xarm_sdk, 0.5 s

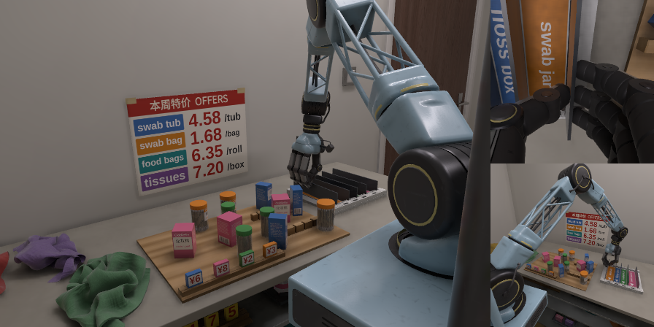R 694 -367 71, 4 11 -99, 5 99 11, 0, tips 0 -12 175, 30 9 177, 0 9 178, -30 8 178. Camera -156 552 499, 76 -58 -28, -61 -79 -4
arm.set_servo_cartesian([694.5, -367.5, 71.1, 173.4, 2.0, 176.8])
arm.set_gripper_position(0)
arm.move_thumb(0.0, -12.5, 175.0)
arm.move_index(30.3, 9.4, 177.4)
arm.move_middle(0.0, 8.7, 178.0)
arm.move_ring(-30.3, 8.5, 177.5)

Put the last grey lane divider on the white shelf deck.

arm.set_servo_cartesian([696.2, -367.9, 61.5, 173.2, 0.3, 176.8])
arm.set_gripper_position(2)
arm.move_thumb(0.0, 8.8, 164.1)
arm.move_index(30.3, -1.3, 172.7)
arm.move_middle(0.0, -4.0, 172.9)
arm.move_ring(-30.3, -3.0, 172.1)
